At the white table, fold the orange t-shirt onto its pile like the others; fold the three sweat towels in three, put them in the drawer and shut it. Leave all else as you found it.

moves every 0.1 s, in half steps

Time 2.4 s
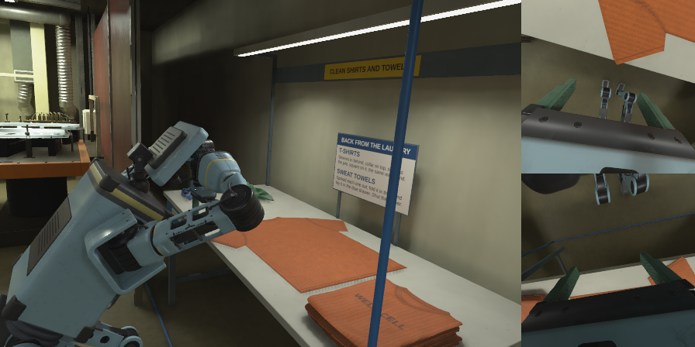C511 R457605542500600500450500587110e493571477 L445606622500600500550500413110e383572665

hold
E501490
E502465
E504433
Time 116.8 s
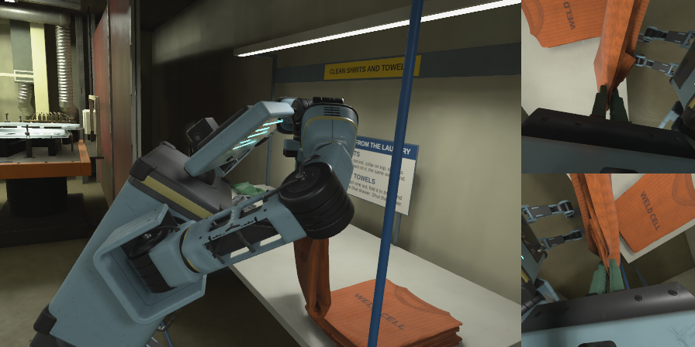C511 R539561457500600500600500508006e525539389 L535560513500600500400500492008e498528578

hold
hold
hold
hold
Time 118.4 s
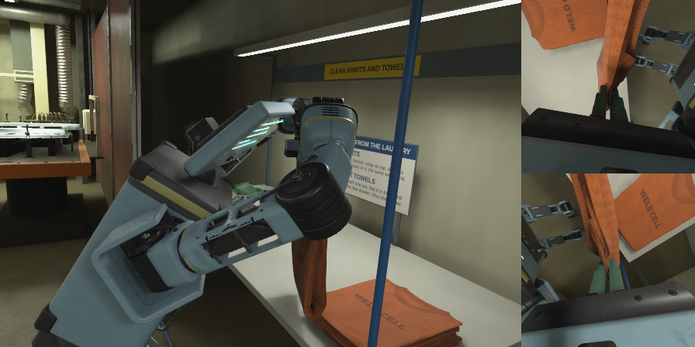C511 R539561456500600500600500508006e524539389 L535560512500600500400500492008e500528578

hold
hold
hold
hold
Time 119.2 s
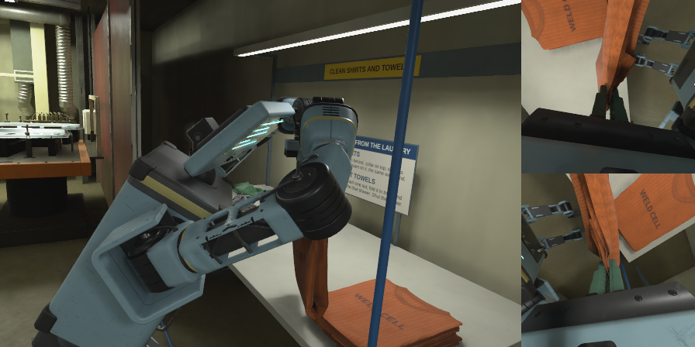C511 R539561456500600500600500508006e524539389 L535560512500600500400500492008e500528578

hold
hold
E493496
E471484
E438466
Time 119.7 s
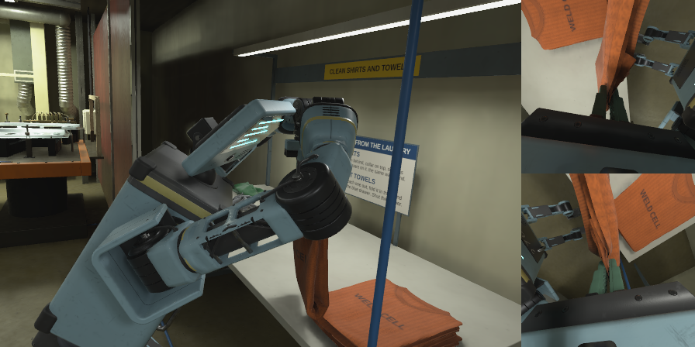C511 R539561456500600500600500508006e524539389 L535560512500600500400500492008e500528578

E407449
E388439
E390440
E411452
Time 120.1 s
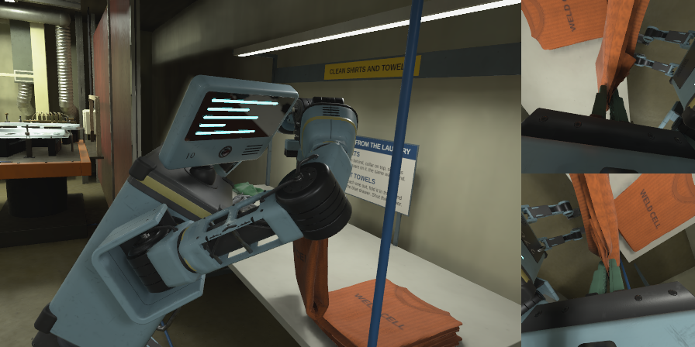C511 R539561456500600500600500508006e524539389 L535560512500600500400500492008e500528578

E445470
hold
hold
hold
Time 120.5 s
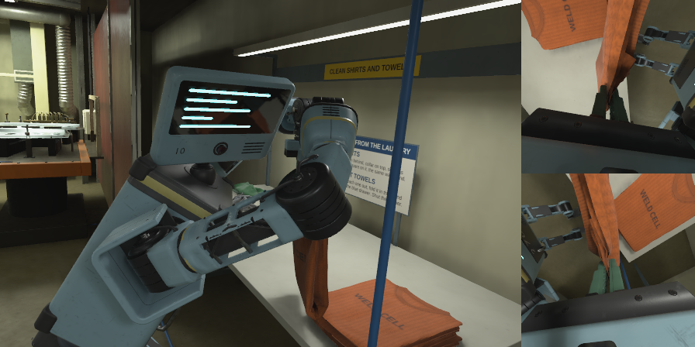C511 R539561456500600500600500508006e524539389 L535560512500600500400500492008e500528578

hold
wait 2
R509500492500496500500 L502500491500498500500
R518502483500494500500e492498484 L505502481500496500500
R524504476501492498500e488492480 L505502474501496498500
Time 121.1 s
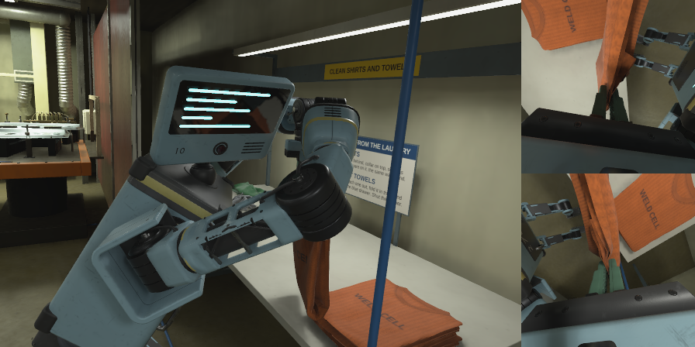C511 R540561456500600500600500510006e524539388 L535560511500600500400500491008e500527576

R525502474500490497500e490498480 L506502472501494498500
R526500472500490497500e497506485 L506502469500494497500
R529502472500488497500 L507502468500494497500
R532504469501488498500 L507502468500494497500
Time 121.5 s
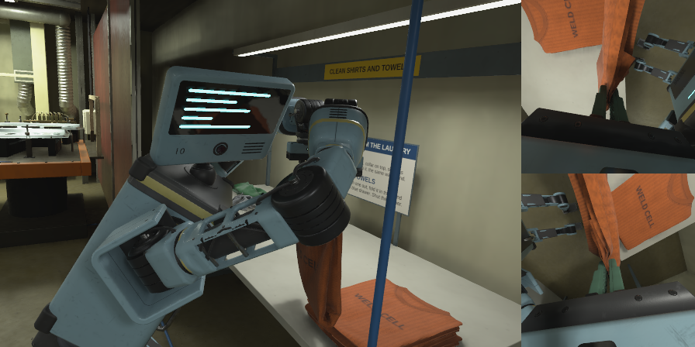C511 R546561450501600500599499516006e522540384 L536561505501600500401501487008e502526571

R533502467500488497500e493502482 L508502463501492498500
R533502467498488499500e488494483 L509502462500492500500
R533502470500486497500e491498485 L508502463498492499500
R534504469500486497500 L508504463500494497500
